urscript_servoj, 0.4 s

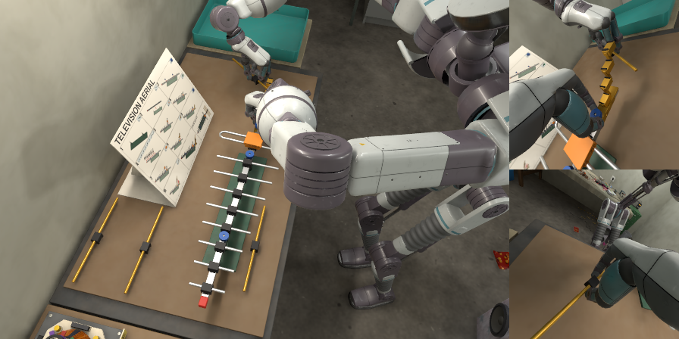R joints 121 71 -115 98 120 -92 -127, 530 -460 111, 0 0 -100, -85 53 0, 14, tips 23 34 153, 25 81 154, 9 56 78. L joints 124 11 -117 112 52 -38 63, 553 -236 111, 1 -1 -100, -49 87 -1, 9, tips 25 -35 153, 24 -73 155, 9 -56 79. Torso joints 467. Base. Camera 730 688 1119, -11 -58 -80, -99 13 5
servoj([2.1076, 1.2470, -2.0001, 1.7076, 2.0992, -1.6141, -2.2094]) # right
rq_move(225) # right
set_thumb([0.023, 0.034, 0.153]) # right
set_index([0.025, 0.081, 0.154]) # right
set_middle([0.009, 0.056, 0.078]) # right
servoj([2.1639, 0.1911, -2.0467, 1.9502, 0.9054, -0.6654, 1.1014]) # left
rq_move(235) # left
set_thumb([0.025, -0.035, 0.153]) # left
set_index([0.024, -0.073, 0.155]) # left
set_middle([0.009, -0.056, 0.079]) # left
set_torso([0.467])
set_base([0.000, 0.000, 0.0000])

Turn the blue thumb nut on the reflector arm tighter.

rq_move(255) # right
set_thumb([0.028, 0.074, 0.137]) # right
set_index([0.030, 0.042, 0.137]) # right
servoj([2.1662, 0.1907, -2.0491, 1.9472, 0.9141, -0.6569, 1.0918]) # left
rq_move(228) # left
set_thumb([0.026, -0.032, 0.153]) # left
set_index([0.024, -0.076, 0.155]) # left
set_middle([0.009, -0.056, 0.078]) # left
set_base([0.000, 0.000, -0.0003])
